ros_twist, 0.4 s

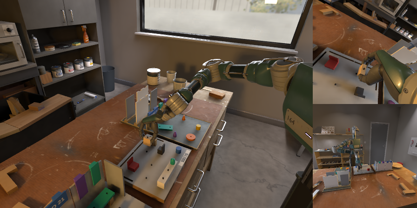R 558 -217 102, 12 19 -98, 84 -55 0, 31, tips 15 23 125, 24 69 126, 6 69 125, -10 43 56, -22 42 51. Base. Camera 536 458 656, -2 -87 -49, -100 1 2

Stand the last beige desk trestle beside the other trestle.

twist: {linear: {x: 0.007, y: 0.016, z: -0.065}, angular: {x: 0.01, y: -0.01, z: 0.06}}
gripper: {position: 0.016}
thumb: {thumb_x: 0.000, thumb_y: -0.003, thumb_z: 0.000}
index: {index_x: 0.000, index_y: 0.003, index_z: 0.000}
middle: {middle_x: 0.000, middle_y: 0.000, middle_z: 0.000}
ring: {ring_x: 0.001, ring_y: -0.001, ring_z: 0.008}
little: {little_x: 0.000, little_y: -0.002, little_z: 0.005}
cmd_vel: {linear: {x: 0.000, y: 0.000}, angular: {z: 0.000}}
